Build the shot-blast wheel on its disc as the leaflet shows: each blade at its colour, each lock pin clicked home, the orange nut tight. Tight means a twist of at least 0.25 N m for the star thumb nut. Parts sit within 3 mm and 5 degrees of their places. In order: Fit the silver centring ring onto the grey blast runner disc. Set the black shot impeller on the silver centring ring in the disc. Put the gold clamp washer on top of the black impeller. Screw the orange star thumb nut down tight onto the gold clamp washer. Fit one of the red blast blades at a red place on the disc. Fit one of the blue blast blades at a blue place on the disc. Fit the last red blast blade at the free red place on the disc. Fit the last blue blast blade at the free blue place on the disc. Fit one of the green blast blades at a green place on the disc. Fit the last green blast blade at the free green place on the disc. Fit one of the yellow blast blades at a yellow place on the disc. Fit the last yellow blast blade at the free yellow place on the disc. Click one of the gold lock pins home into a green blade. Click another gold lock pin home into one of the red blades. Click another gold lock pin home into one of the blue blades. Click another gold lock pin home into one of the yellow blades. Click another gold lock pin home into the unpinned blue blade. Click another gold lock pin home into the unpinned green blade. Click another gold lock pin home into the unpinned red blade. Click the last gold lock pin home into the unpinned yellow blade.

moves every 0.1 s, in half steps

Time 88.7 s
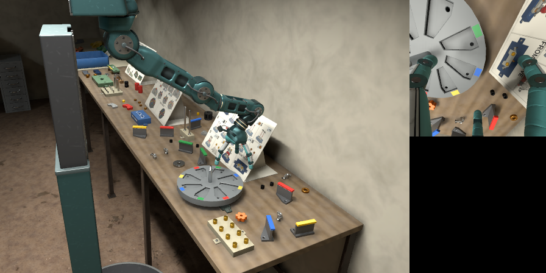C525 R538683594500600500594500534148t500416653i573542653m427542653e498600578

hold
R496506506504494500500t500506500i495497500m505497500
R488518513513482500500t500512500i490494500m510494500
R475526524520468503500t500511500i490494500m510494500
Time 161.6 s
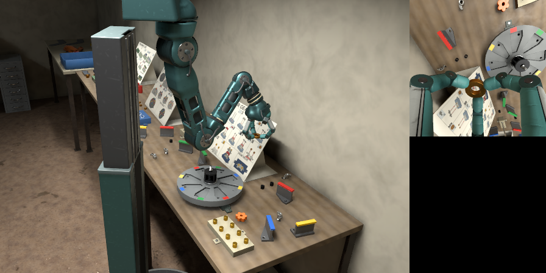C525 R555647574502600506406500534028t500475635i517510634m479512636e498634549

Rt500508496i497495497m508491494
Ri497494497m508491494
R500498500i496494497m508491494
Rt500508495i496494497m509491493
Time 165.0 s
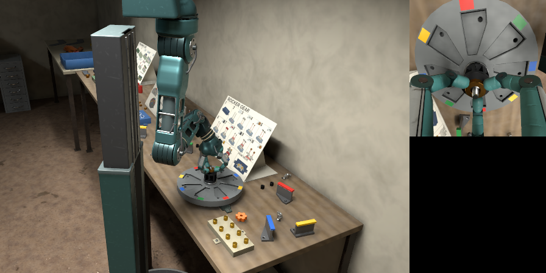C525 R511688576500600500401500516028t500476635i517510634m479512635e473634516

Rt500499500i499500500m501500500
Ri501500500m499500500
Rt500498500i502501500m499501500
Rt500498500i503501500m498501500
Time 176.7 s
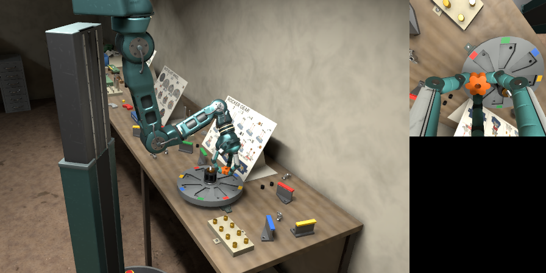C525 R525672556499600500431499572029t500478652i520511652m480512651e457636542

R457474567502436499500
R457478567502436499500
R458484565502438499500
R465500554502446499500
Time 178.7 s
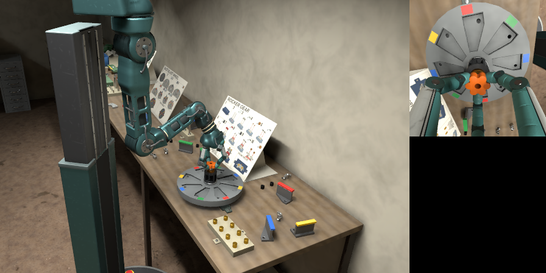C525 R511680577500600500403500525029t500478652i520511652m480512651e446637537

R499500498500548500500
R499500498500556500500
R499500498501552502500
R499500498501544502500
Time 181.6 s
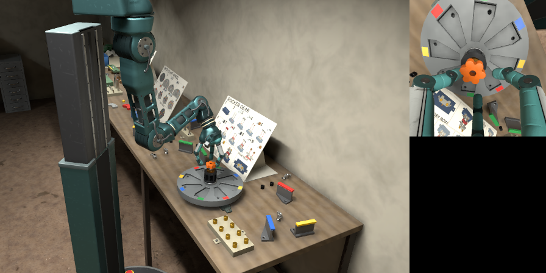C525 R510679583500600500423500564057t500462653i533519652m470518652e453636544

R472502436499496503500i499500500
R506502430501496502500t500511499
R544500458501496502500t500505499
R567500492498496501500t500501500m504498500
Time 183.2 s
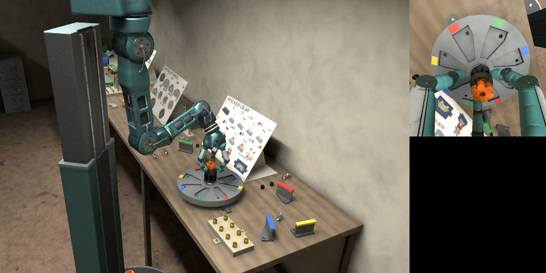C525 R515680573499600500414499551058t500465652i531518652m464521653e451636541

R506502562499496498500
R463500555502496499500i499499500m501499500
R438498528504496499500i491495499
R433498491502496499500i492495499m499501500
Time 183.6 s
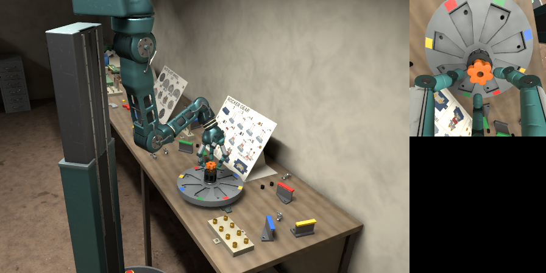C525 R512680582499600500413499549057t500464653i535520653m470517652e452636543

R459500453500496500500i497499499
R489504430499496503500t500509498i501500500
R526502439501496502500t500511498
R557500470500496500500t500504499
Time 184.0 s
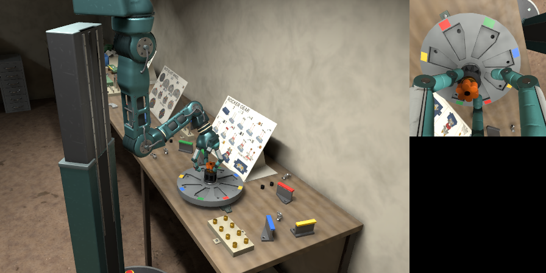C525 R508680571499600501411499545058t500464652i531518652m465520653e445637536

R564500512497496499500t500500501
R556500541497496499500m512493499
R520500542m510494498
R481500524m503498500
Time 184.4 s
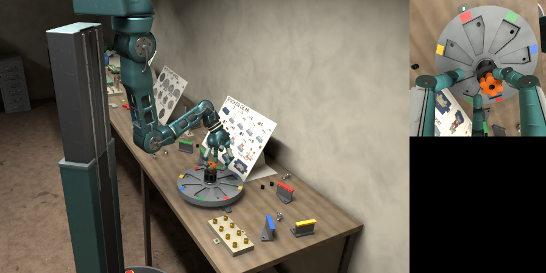C525 R518680577499600499409500542057t500464653i534520653m469518652e453636542

R473500512502500499500m499500500
Ri496498499
hold
R503500503500500500500
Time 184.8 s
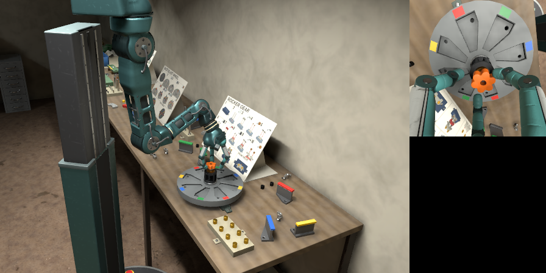C525 R514680578500600499409500542056t500464653i533519652m469518652e451636542

R504500505i497498500
R500502522
R490502536502498499500i495497499
R467502521502496499500i493496499
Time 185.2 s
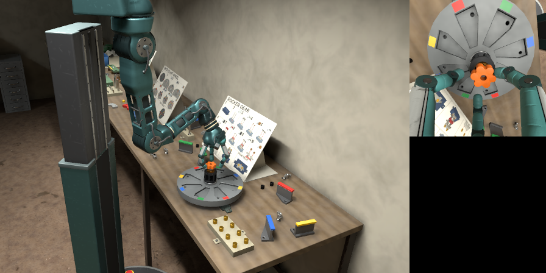C525 R513680582499600500409500541057t500464653i534520653m469518652e452636543

R448502492502496499500
R462500455500496500500i499499500
R489502430499496503500t500503499i502501500
R523502436501496502500t500508498
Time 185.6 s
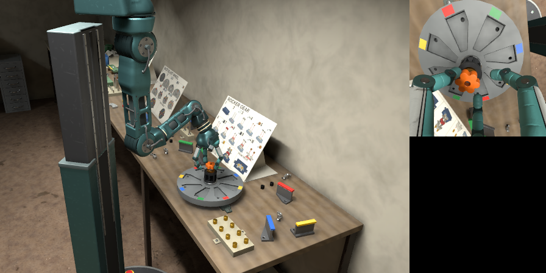C525 R507680575500600500407500537056t500461653i529517652m469518652e445637535

R556500466500496500500
R564500512497496499500t500501499
R556502547497496499500m510494498
R517500562499496498500t500499500m509495498
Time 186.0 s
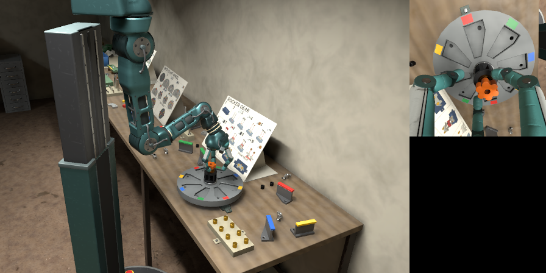C525 R518680576499600500406499534056t500464652i531518652m467519653e451636541

R472498557500496500500m503498500
R439498536504496499500m500500501
R430498503501496497500i488493499
R452502463500496500500i493496499
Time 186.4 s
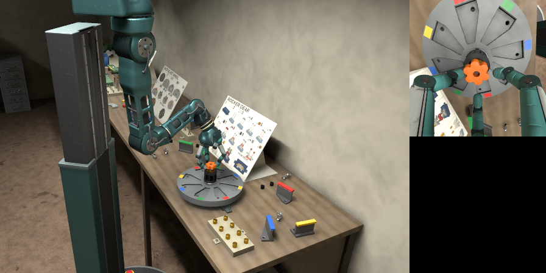C525 R508680582501600500405501530057t500462652i532519653m469518653e448637539

R486502435501496502500i498499500
R522504432500496504500t500508499i501501500
R552500457t500507499
R562498505500496500500t500502500
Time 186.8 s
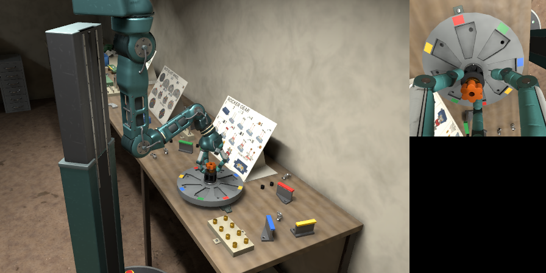C525 R510681571499600501404499527059t500463652i531518652m464521654e445637535

R556500541497496499500m509495498
R523502562497496499500t500499500m510494497
R481502563499496498500m504498499
R446498537504496499500m501500500
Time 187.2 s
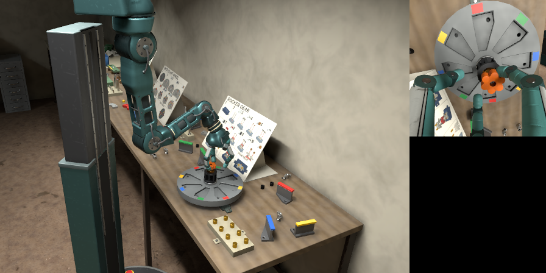C525 R516681581499600499403500523062t500464652i542524654m470517652e451636542

R428498508504496499500i488493498m499501500
R445500467500496500500i490494498m499501500
R479502439500496500500i497498499
R517504432499496503500i500500501
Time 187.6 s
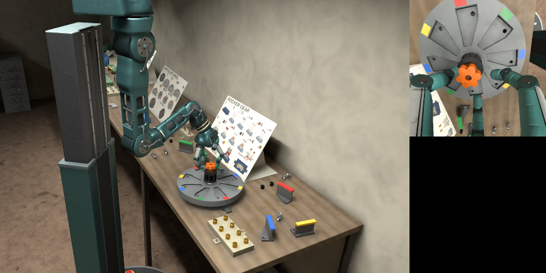C525 R507680577501600500402501519058t500457653i530517652m469518652e443637534

R548502450t500509499i502501501
R562500494500496500500t500503500
R560500535497496499500t500501500
R529500560497496499500t500499500m511494499
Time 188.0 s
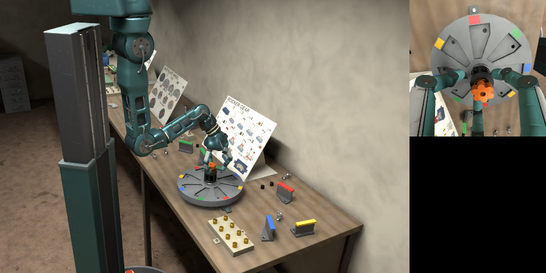C525 R517680574500600500401500516058t500465652i531518653m464521653e449637539

R489500566500496500500
R451500540502496499500t500499500m502499500
R430500511504496499500i490494498m499500500
R441500473502496499500i489493498
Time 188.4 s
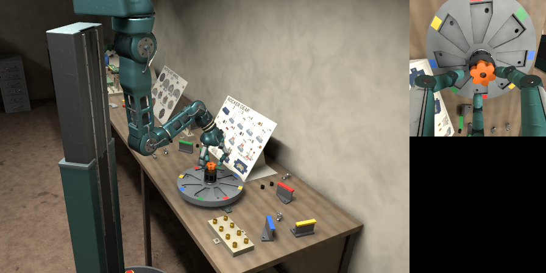C525 R509681582500600500401500512057t500464652i534520653m470517652e447637538

R470500443500496500500i496497499
R513502433499496503500i499500500
R544504445499496503500t500509498
R562500488500496500500t500505499i501501500
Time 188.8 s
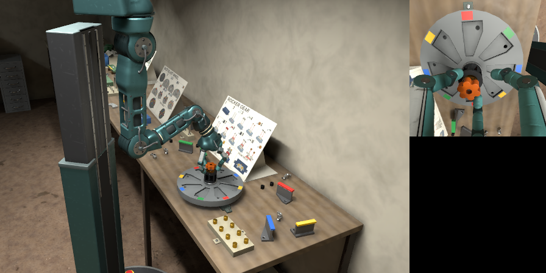C525 R510681571499600500400499508057t500463652i530517652m466520653e442637533

R560498529499496498500t500501500
R536500557m509495499
R499502566500496500500m509495499
R457500546500494500500m503498499
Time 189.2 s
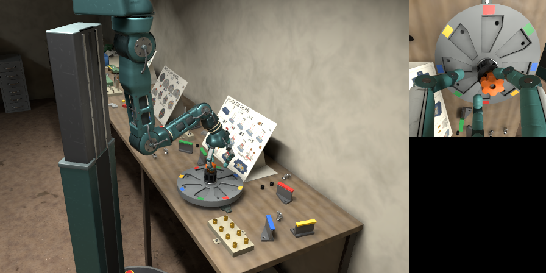C525 R517681580500600499400500505060t500464652i538522653m469518653e450637540

R430498520m500500499
R437498479502498499500i488493499m499501500
R463500446500496500500
R506502436501494502500t500501500i498499500
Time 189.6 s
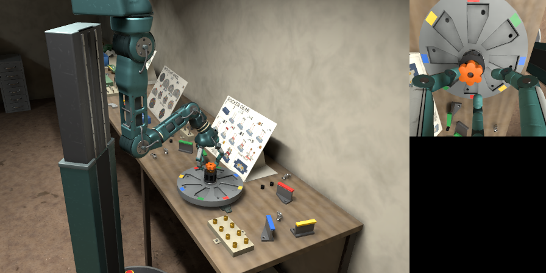C525 R506680579501600501400501502058t500459653i531518652m469518652e442637533

R535504440499496503500t500508499i501501500
R539502479500498500500t500507499
R527500520500498500500t500502499
R515500533t500499500
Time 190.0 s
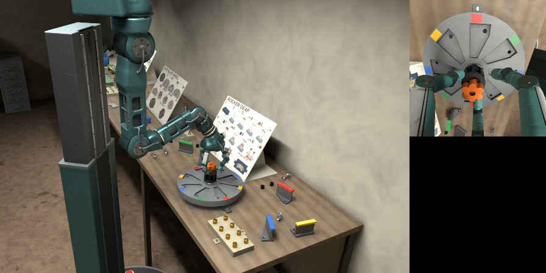C525 R512681572499600500400499498057t500465652i531518652m466520653e443637534

R504500528499498498500t500499500m504498499
R498500518500484500500m504498499
R495500508500470500500m501499500
R494498502500470500500
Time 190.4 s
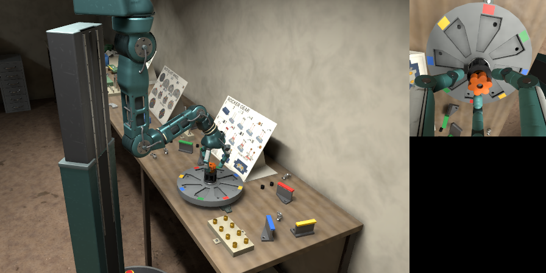C525 R512681577500600500401500486055t500464652i531518652m470518652e444637535

R496498501500474500500m499501500
R501500502
R503502501500496500500
hold
